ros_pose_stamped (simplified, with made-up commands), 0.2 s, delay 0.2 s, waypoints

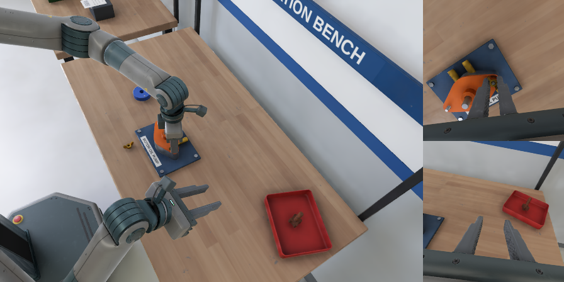R 591 -432 188, 81 6 -58, 8 -100 0, 46. L 613 -177 72, 0 0 -100, -39 -92 0, 16. Camera 384 -684 910, 35 46 -82, 86 -51 8
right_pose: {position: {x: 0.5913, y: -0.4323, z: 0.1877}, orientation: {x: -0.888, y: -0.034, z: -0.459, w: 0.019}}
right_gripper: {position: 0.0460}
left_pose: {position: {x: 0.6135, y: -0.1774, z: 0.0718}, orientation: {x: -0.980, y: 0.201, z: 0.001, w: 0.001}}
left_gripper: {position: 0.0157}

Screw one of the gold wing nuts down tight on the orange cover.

right_pose: {position: {x: 0.5915, y: -0.4319, z: 0.1878}, orientation: {x: -0.888, y: -0.034, z: -0.459, w: 0.019}}
left_pose: {position: {x: 0.6134, y: -0.1772, z: 0.0720}, orientation: {x: -0.872, y: 0.489, z: 0.001, w: 0.001}}
left_gripper: {position: 0.0001}
